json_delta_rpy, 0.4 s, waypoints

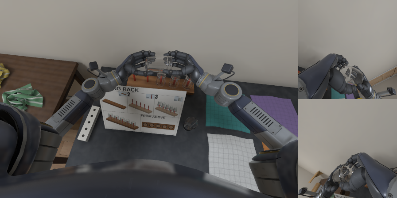R 442 -27 401, 0 100 -6, 100 0 0, 55, tips 14 11 124, 22 79 125, 4 81 125, -12 75 121, -28 76 109. L 439 33 395, 1 -100 9, -100 -1 0, 72, tips 15 -3 124, 21 -90 125, 4 -90 125, -13 -91 121, -28 -93 108. Base. Head 6 64. Camera 94 6 800, 43 4 -90, 10 -99 0

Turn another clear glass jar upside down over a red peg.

{"right": {"position": {"x": -0.1, "y": 0.1, "z": 0.3}, "rotation": {"roll": 0.6, "pitch": 0.0, "yaw": 0.0}, "grip": 0.41, "thumb": {"thumb_x": 1.9, "thumb_y": 21.4, "thumb_z": -2.9}, "index": {"index_x": -1.5, "index_y": -13.3, "index_z": -1.9}, "middle": {"middle_x": 0.6, "middle_y": -7.6, "middle_z": -1.2}, "ring": {"ring_x": 0.3, "ring_y": -1.3, "ring_z": 0.5}, "little": {"little_x": 0.1, "little_y": -0.2, "little_z": 0.0}}, "left": {"position": {"x": 0.7, "y": 0.5, "z": 1.0}, "rotation": {"roll": 0.7, "pitch": 0.0, "yaw": 0.0}, "grip": 0.58, "thumb": {"thumb_x": 0.1, "thumb_y": -8.5, "thumb_z": 0.0}, "index": {"index_x": 0.0, "index_y": 10.1, "index_z": 0.0}, "middle": {"middle_x": 0.0, "middle_y": 8.2, "middle_z": 0.0}, "ring": {"ring_x": 0.0, "ring_y": 8.8, "ring_z": 0.0}, "little": {"little_x": 0.1, "little_y": 9.6, "little_z": 1.0}}, "head": {"pan": 0.0, "tilt": -0.1}}
